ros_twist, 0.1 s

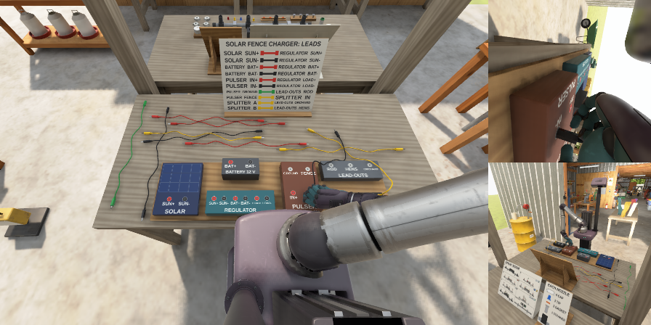R 272 -100 928, 77 28 -57, -34 94 -1, 13, tips 17 27 106, 17 67 107, 6 43 75, -10 40 67, -21 39 59. Base. Head 0 62. Camera 4 151 1643, 47 0 -88, 0 -100 0

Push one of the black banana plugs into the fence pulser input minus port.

twist: {linear: {x: -0.017, y: -0.006, z: 0.017}, angular: {x: 0.00, y: 0.00, z: 0.00}}
gripper: {position: 0.013}
thumb: {thumb_x: 0.000, thumb_y: 0.000, thumb_z: 0.000}
index: {index_x: 0.000, index_y: 0.000, index_z: 0.000}
middle: {middle_x: -0.004, middle_y: 0.007, middle_z: -0.010}
ring: {ring_x: 0.000, ring_y: 0.000, ring_z: 0.000}
little: {little_x: 0.000, little_y: 0.000, little_z: 0.000}
cmd_vel: {linear: {x: 0.000, y: 0.000}, angular: {z: 0.00}}
head: {pan: 0.00, tilt: 0.00}
